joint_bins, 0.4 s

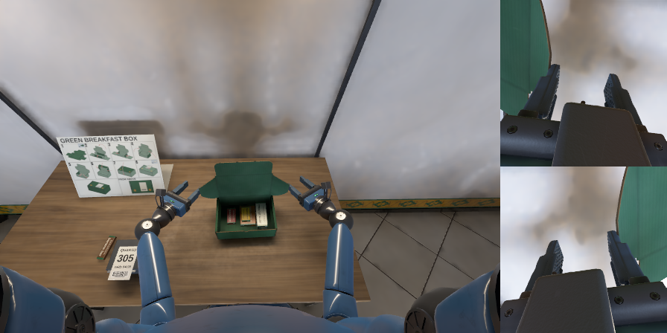R joints 17 -7 99 70 -51 105, 561 -190 182, 82 51 -24, -53 85 1, 58. L joints 23 -10 101 72 -52 103, 541 233 182, 87 -45 -23, 46 89 -1, 58. Torso joints 761. Base. Camera 104 0 880, 62 0 -79, 0 -100 0

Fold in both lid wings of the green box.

137 142 113 144 70 107 159 136 142 116 137 72 113 159 128 128 128 128
